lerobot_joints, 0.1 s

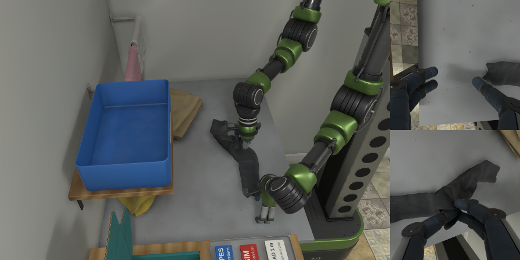R joints -49 22 65 11 -77 132, 419 137 134, 5 -43 -90, 10 -90 43, 0, tips 0 -5 142, 12 7 145, -12 8 146. L joints 45 4 77 40 -110 46, 394 401 85, 14 -14 -98, 0 -99 14, 54, tips 0 36 146, 12 -35 147, -12 -35 146. Torso joints 757. Base. Camera 600 996 1001, -1 -73 -68, -100 4 -3
{"right_j1.pos": -49.4, "right_j2.pos": 21.7, "right_j3.pos": 65.0, "right_j4.pos": 10.6, "right_j5.pos": -77.0, "right_j6.pos": 131.7, "right_grip.pos": 0, "right_thumb_x.pos": 0.0, "right_thumb_y.pos": -5.0, "right_thumb_z.pos": 141.5, "right_index_x.pos": 11.5, "right_index_y.pos": 7.4, "right_index_z.pos": 145.1, "right_middle_x.pos": -11.5, "right_middle_y.pos": 8.1, "right_middle_z.pos": 145.6, "left_j1.pos": 44.9, "left_j2.pos": 4.2, "left_j3.pos": 76.5, "left_j4.pos": 39.7, "left_j5.pos": -109.6, "left_j6.pos": 46.2, "left_grip.pos": 43, "left_thumb_x.pos": 0.0, "left_thumb_y.pos": 36.4, "left_thumb_z.pos": 145.8, "left_index_x.pos": 11.5, "left_index_y.pos": -34.9, "left_index_z.pos": 146.5, "left_middle_x.pos": -11.5, "left_middle_y.pos": -35.1, "left_middle_z.pos": 146.4, "t1.pos": 756.8, "forward.pos": 0.0, "left.pos": 0.0, "turn_left.pos": 0.0}

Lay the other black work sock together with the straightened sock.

{"right_j1.pos": -49.6, "right_j2.pos": 20.9, "right_j3.pos": 61.8, "right_j4.pos": 15.8, "right_j5.pos": -67.8, "right_j6.pos": 130.7, "right_grip.pos": 0, "right_thumb_x.pos": 0.0, "right_thumb_y.pos": 10.2, "right_thumb_z.pos": 133.3, "right_index_x.pos": 11.5, "right_index_y.pos": -6.5, "right_index_z.pos": 137.8, "right_middle_x.pos": -11.5, "right_middle_y.pos": -6.9, "right_middle_z.pos": 138.3, "left_j1.pos": 44.9, "left_j2.pos": 4.2, "left_j3.pos": 76.5, "left_j4.pos": 39.7, "left_j5.pos": -109.6, "left_j6.pos": 46.1, "left_grip.pos": 44, "left_thumb_x.pos": 0.0, "left_thumb_y.pos": 36.4, "left_thumb_z.pos": 145.8, "left_index_x.pos": 11.5, "left_index_y.pos": -34.7, "left_index_z.pos": 146.6, "left_middle_x.pos": -11.5, "left_middle_y.pos": -35.6, "left_middle_z.pos": 146.4, "t1.pos": 756.8, "forward.pos": 0.0, "left.pos": -0.1, "turn_left.pos": 0.0}
